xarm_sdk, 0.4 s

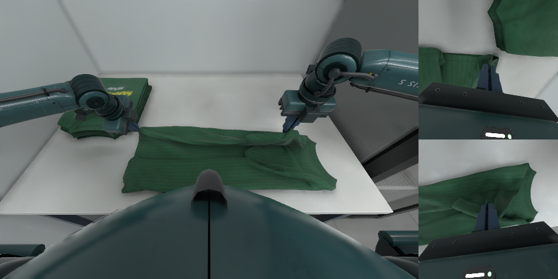R 424 -239 938, 14 -1 -99, -5 -100 0, 4. L 480 266 871, 34 -2 -94, 94 -1 34, 3. Base. Head 0 52. Camera 104 0 1283, 62 0 -79, 0 -100 0
right.set_servo_cartesian([424.5, -239.1, 937.6, 180.0, -8.1, -2.8])
right.set_gripper_position(28)
left.set_servo_cartesian([479.8, 266.5, 871.5, 160.3, 1.0, 88.8])
left.set_gripper_position(26)
base.move(0.0, 0.0, 0.0)
head.move(0.0, 52.0)

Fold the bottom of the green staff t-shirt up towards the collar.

right.set_servo_cartesian([381.2, -239.5, 905.2, 180.0, -5.9, -2.8])
right.set_gripper_position(0)
left.set_servo_cartesian([461.8, 266.6, 859.0, 155.1, 0.8, 88.7])
left.set_gripper_position(19)
base.move(0.0, -0.1, 0.0)
